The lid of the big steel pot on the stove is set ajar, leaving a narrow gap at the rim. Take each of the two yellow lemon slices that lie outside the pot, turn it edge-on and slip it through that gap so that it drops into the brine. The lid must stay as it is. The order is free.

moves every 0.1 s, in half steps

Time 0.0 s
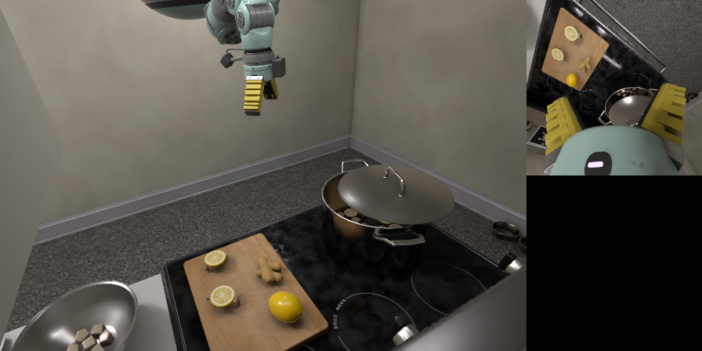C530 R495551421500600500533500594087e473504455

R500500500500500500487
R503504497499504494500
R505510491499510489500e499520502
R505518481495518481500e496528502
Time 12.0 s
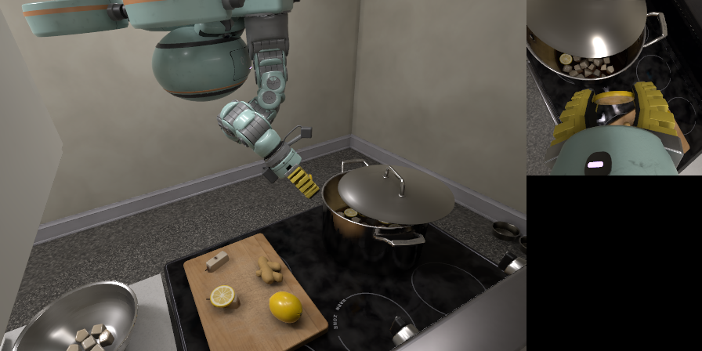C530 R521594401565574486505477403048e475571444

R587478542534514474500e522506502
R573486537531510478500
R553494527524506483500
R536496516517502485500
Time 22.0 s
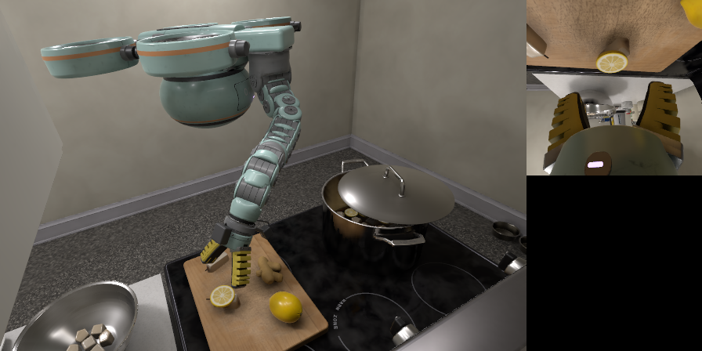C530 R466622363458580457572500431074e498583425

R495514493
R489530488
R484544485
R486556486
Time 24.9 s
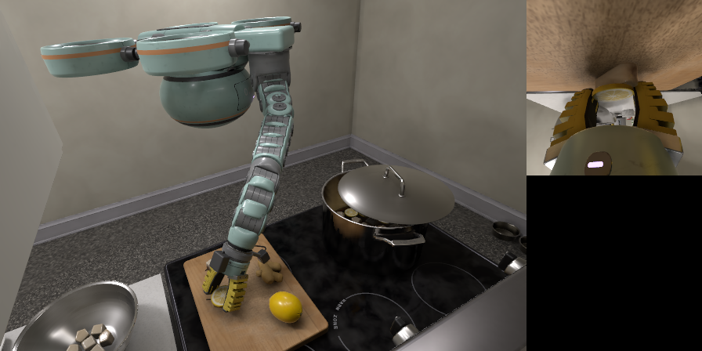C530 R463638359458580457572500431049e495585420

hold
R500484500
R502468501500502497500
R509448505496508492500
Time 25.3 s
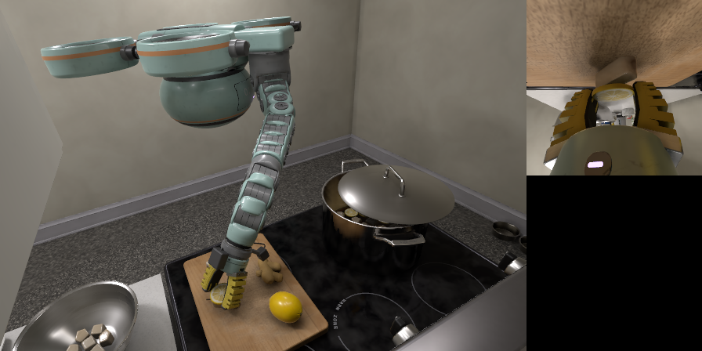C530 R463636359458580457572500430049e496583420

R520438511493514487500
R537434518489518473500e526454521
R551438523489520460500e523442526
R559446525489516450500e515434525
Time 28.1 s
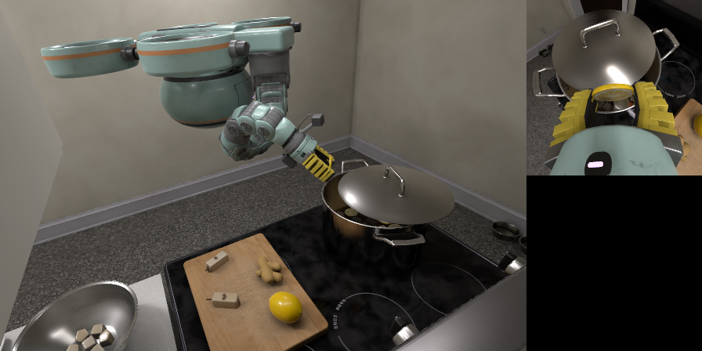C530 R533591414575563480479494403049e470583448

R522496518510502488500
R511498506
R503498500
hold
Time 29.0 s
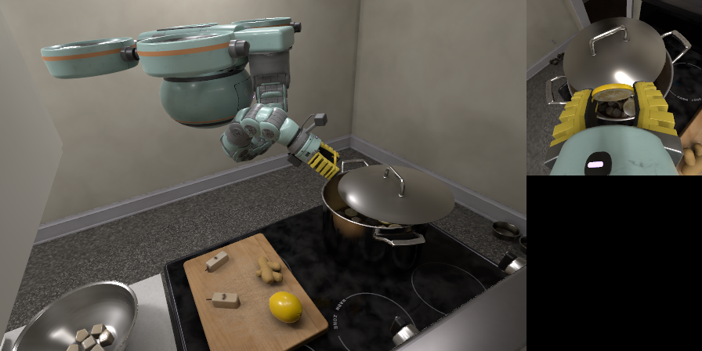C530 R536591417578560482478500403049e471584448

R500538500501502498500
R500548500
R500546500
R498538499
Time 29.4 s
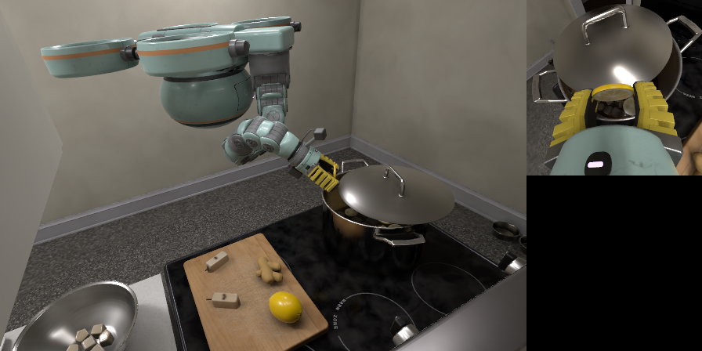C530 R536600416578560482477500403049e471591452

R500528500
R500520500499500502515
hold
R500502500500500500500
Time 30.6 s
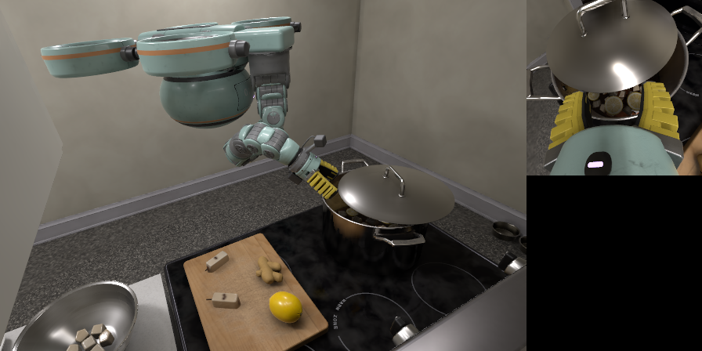C530 R536605416578560482477500403065e471593453

hold
hold
hold
hold
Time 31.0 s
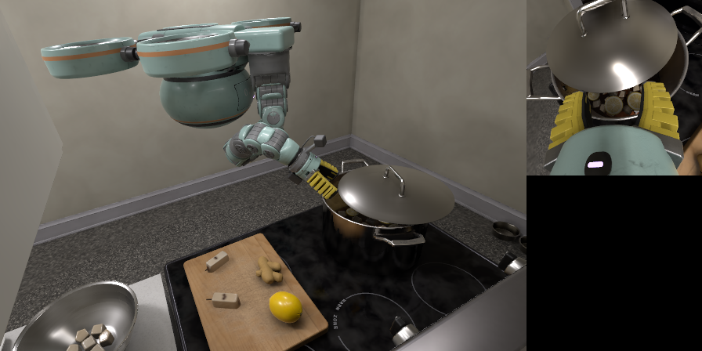C530 R536605417578560482477500403065e471593453

hold
hold
hold
hold
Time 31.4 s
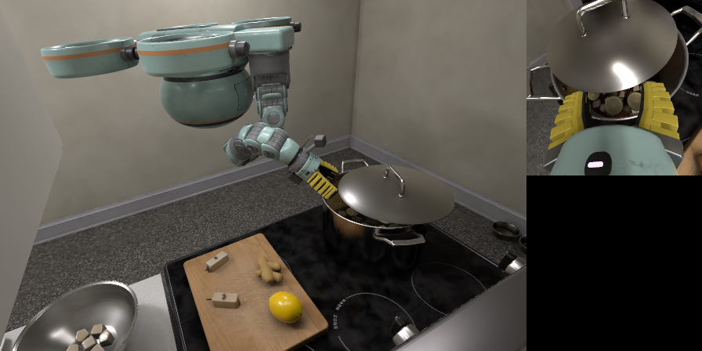C530 R536605417578560482477500403065e471593453

R500484500
R500464500500500500522
R499444502
R498430506
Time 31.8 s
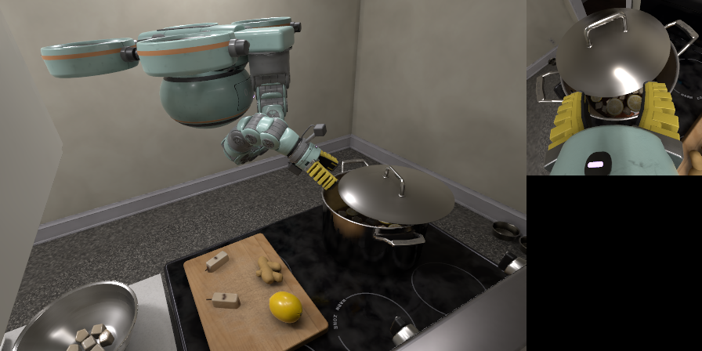C530 R536596417578560481477500403071e471589451

R496416512
R493412515
R493426518e486440491
R495448516e488454498
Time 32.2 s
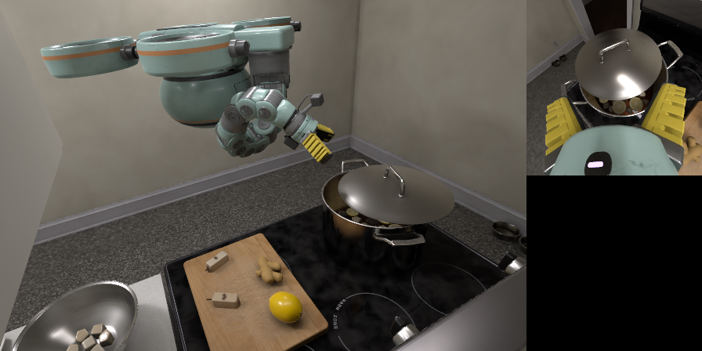C530 R534579420578560481477500403087e469576447

R497474510e493478502
hold
hold
hold
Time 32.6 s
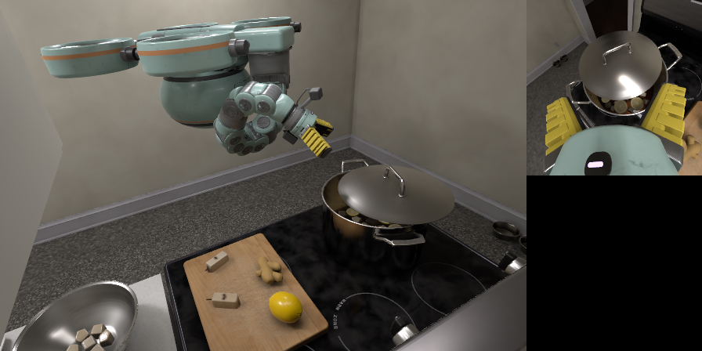C530 R534577421578560482477500403087e468573447

hold
hold
hold
hold
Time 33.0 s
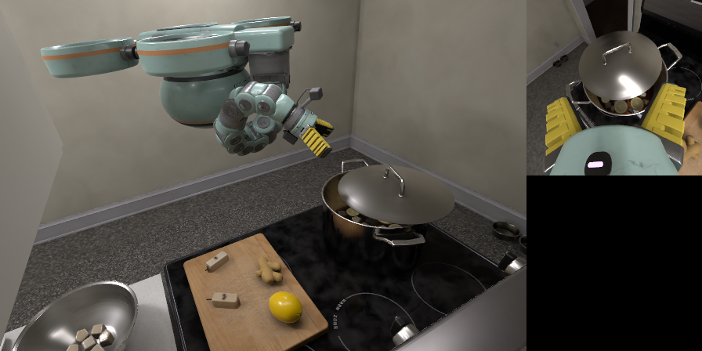C530 R534577421578560482477500403087e468573447

hold
hold
hold
hold
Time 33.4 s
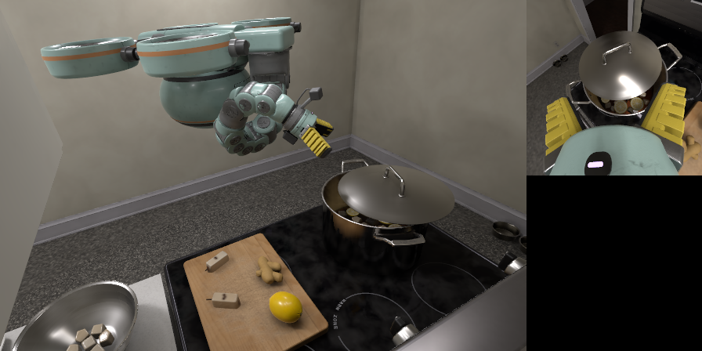C530 R534577421578560482477500403087e468574447

hold
hold
hold
hold
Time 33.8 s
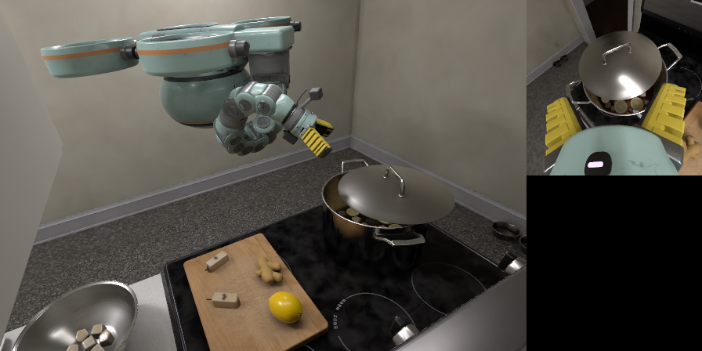C530 R534577421578560482477500403087e468574447

hold
hold
hold
hold
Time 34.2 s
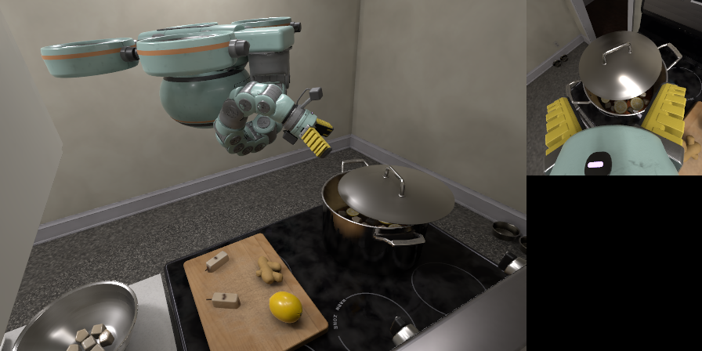C530 R534577421578560482477500403087e468574447

done
